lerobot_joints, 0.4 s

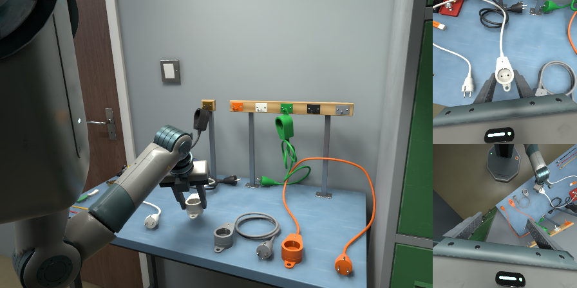R joints 117 0 -74 75 -66 111 -96, 512 101 637, 0 0 -100, 0 100 0, 128. L joints -11 -7 19 136 159 97 36, 370 422 69, 27 43 -86, 89 -44 6, 49. Torso joints 866. Camera 149 -390 494, 33 90 -28, 93 -36 -5
{"right_j1.pos": 117.3, "right_j2.pos": -0.4, "right_j3.pos": -73.8, "right_j4.pos": 75.1, "right_j5.pos": -66.0, "right_j6.pos": 110.8, "right_j7.pos": -96.1, "right_grip.pos": 100, "left_j1.pos": -10.8, "left_j2.pos": -6.9, "left_j3.pos": 19.4, "left_j4.pos": 135.8, "left_j5.pos": 159.4, "left_j6.pos": 97.3, "left_j7.pos": 36.1, "left_grip.pos": 38, "t1.pos": 866.0}

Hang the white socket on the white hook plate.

{"right_j1.pos": 117.4, "right_j2.pos": -0.4, "right_j3.pos": -73.8, "right_j4.pos": 75.2, "right_j5.pos": -66.0, "right_j6.pos": 110.8, "right_j7.pos": -96.0, "right_grip.pos": 100, "left_j1.pos": 3.1, "left_j2.pos": -11.2, "left_j3.pos": 25.5, "left_j4.pos": 139.2, "left_j5.pos": 153.7, "left_j6.pos": 106.3, "left_j7.pos": 56.8, "left_grip.pos": 31, "t1.pos": 865.8}
